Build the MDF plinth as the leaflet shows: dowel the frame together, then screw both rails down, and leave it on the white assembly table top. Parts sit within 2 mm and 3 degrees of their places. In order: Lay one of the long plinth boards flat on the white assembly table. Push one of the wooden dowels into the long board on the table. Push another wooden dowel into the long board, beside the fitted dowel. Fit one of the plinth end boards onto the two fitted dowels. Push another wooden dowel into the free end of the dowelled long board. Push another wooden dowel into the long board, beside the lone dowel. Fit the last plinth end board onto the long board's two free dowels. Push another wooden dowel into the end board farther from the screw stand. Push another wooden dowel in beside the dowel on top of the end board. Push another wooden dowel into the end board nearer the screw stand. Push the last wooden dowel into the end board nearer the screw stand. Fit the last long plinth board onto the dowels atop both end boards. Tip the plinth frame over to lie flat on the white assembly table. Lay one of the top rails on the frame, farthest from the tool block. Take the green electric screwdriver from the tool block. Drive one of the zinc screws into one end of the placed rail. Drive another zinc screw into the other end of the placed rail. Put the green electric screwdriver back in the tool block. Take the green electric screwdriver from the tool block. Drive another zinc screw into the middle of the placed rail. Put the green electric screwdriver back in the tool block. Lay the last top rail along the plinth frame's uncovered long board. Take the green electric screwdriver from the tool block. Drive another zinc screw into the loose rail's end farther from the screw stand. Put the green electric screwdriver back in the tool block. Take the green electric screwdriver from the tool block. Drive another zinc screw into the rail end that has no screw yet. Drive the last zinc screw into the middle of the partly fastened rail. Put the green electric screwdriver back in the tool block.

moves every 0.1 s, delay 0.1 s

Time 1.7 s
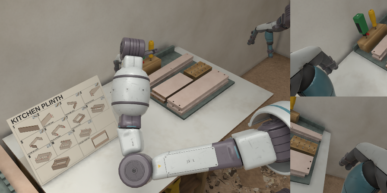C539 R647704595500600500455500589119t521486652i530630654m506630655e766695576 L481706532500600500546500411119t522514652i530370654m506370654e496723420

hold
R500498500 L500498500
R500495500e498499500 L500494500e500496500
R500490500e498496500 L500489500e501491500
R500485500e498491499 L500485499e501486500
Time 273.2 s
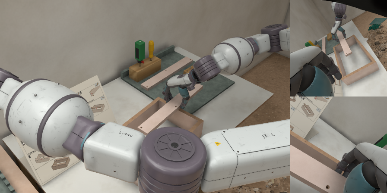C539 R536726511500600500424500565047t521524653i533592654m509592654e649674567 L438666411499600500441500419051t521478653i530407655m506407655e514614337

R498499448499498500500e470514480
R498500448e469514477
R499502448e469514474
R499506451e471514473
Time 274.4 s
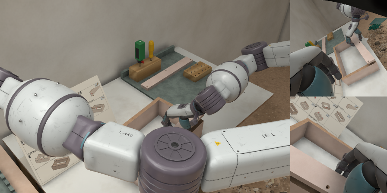C539 R534733474500600500423500564047t521524653i533592654m509592654e626687548 L438666412499600500441500419051t521478653i530407655m506407655e514614337

R500505499499500502500t503533492i499483497m499484496
R501509500497500503500t503529493i499485497m500486497
R502511500t503526494i499486497m500487497
R501509500t503524495i499488498m500488497
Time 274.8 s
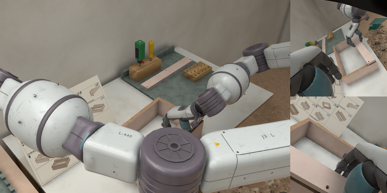C539 R534736474498600497423500564048t521524653i534592655m509592654e628689548 L438666411500600500441500419051t521478653i530407655m506407655e514614337

R501507500t502522496
R500505500t502521496i499489498m499489497
Rm499490498
R500501500t502521496i499490498
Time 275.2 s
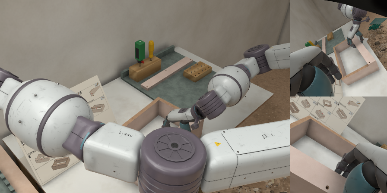C539 R534739474498600497423500564049t522523653i534592655m509592654e630691548 L438666411499600500441500419051t521478653i530407655m506407655e514614337

Rm500491498
hold
R500499500t501520496i499491498
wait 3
R500500500t501517497i499492498m500492498
R500501500t500507499i500497499m500497499
Rt500499500i500501500m500500501
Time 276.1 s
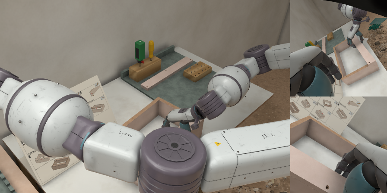C539 R534739474498600497423500564049t522523653i534592654m509592654e630691548 L438666411499600500441500419051t521478653i530407655m506407655e514614337

R500501500m500501500
Rt500499500i500501500
Ri500501500m500501499
Rt500498500i500502500m500502500
Rt500494500i500506500m500507500
Rt500492500i500507500m500508500
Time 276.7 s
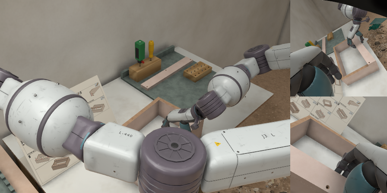C539 R534739473498600497423500564055t522520653i534595654m509595654e630691548 L438666411499600500441500419051t521478653i530407655m506407655e514614337

Rt500495500m500506500
Rm500502500
Rt500501500
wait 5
R500499500
hold
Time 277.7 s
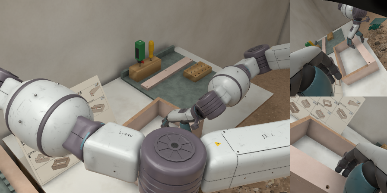C539 R534739473498600497423500564066t522515653i534601654m509601654e630691548 L438666411499600500441500419051t521478653i530407655m506407655e514614337

hold
hold
R500490500
R499479500
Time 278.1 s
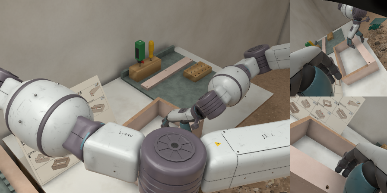C539 R534738473498600497423500564066t522515653i534601654m509601654e630691548 L438666411499600500441500419051t521478653i530407655m506407655e514614337

R498471503e492488504
R497471509501501500500e493485507
R493473524501502500500e500483512
R489477539500502499500e508481518
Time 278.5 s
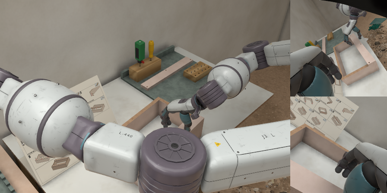C539 R533726476497600498424499564066t522515653i534601654m509601654e628686550 L438666411499600500441500419051t521478653i530407655m506407655e514614337

R487482547500502499500e514481521
R487485549e515482520
R486487550500501500500e516482519
R486488549e516483517
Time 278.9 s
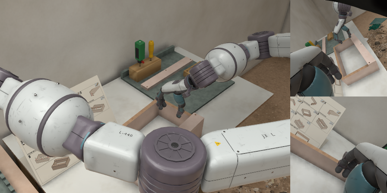C539 R528719497498600498425500566066t522515653i534601654m509601654e633678558 L438666412499600500441500419051t521478653i530407655m506407655e514614337

R486488549501501501500e515484516
R486489549e514485514
R486489550e512486513
R486488550500501500500e511486511
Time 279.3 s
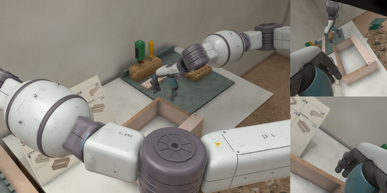C539 R522714519498600499426499567066t522515653i534601654m509601654e639671565 L438666411499600500441500419051t521478653i530407655m506407655e514614337

R486490550e510487510
R485489549e508487509
R486490549e507488507
R486489549e505489506
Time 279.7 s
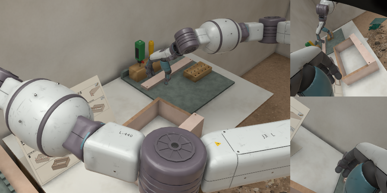C539 R516709541499600498426500568066t522515653i534601654m509601654e643665569 L438666411499600500441500419051t521478653i530407655m506407655e514614337

R486487549e503488505
R487491549500501501500e501490504
R486488550e499489504
R486487549
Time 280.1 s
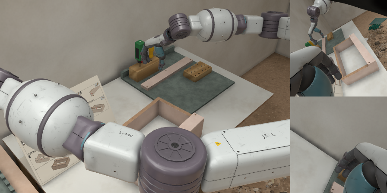C539 R511704562498600498427500568066t522515653i534601654m509601654e644660571 L438666411499600500441500419051t521478653i530407655m506407655e514614337

R486488548
R485487548501501500500
R485487548
R485487548
